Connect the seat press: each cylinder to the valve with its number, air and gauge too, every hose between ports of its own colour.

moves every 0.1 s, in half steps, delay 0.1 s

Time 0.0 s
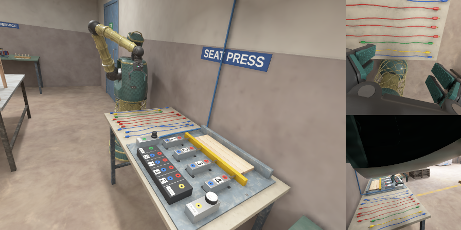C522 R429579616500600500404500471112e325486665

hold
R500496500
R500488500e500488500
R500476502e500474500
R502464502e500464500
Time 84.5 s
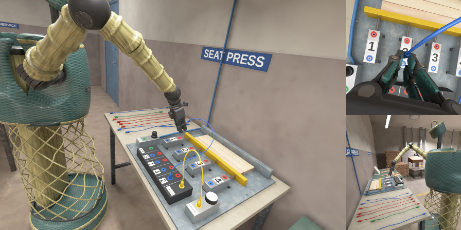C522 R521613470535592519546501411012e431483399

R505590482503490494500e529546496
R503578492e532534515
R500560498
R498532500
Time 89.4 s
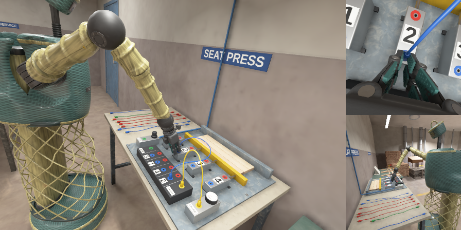C522 R517644464536591522553500415012e442496403

hold
R500498500
hold
hold
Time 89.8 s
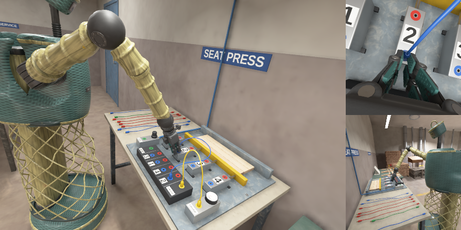C522 R517644464536591522553500415012e442496403

hold
R500498500500500500512
hold
hold
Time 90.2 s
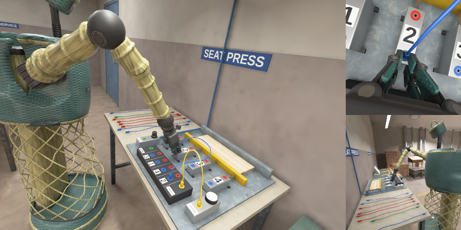C522 R517644464536591522553500415022e442496403

hold
hold
R498480502500500498500
R498444502502500498518
R498414500e457452477
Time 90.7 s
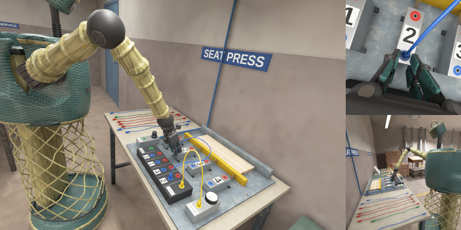C522 R517643464536590523553500415024e441495402

R496400501e448460456
R496394501498500502500e443470447
R496394501497500506500e446474452
R488398510494498511500e457478465
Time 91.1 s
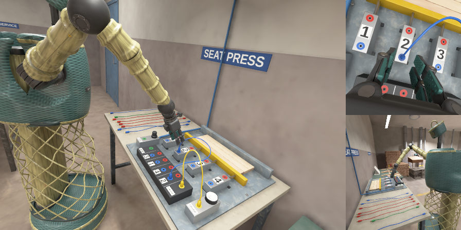C522 R517621464537590523552500415042e430485395

R481396519489496519500e468474485
R467408532484496524500e482468512
R455424546482496528500e495462536
R445448561481496530500e512462558
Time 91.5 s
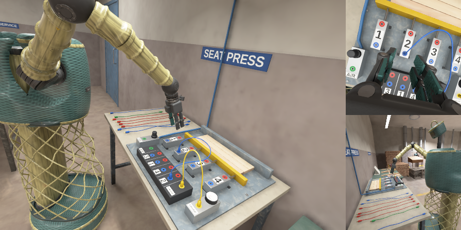C522 R512600467525596516554501416042e422479391

R435472571479496531500e524468572
R428500574477496533500
R426520574477496535500
R429534572477496535500
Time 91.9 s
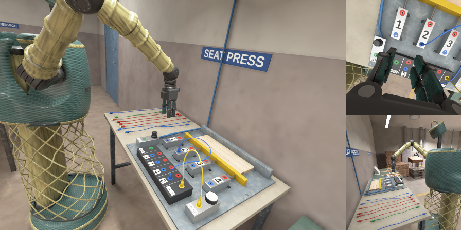C522 R498593481502600501556500417042e426471406

R429542572477496535500e558514600
R429546572477496535500e562528602
R431546571475496535500e559534608
R431546571475496535500e556540611
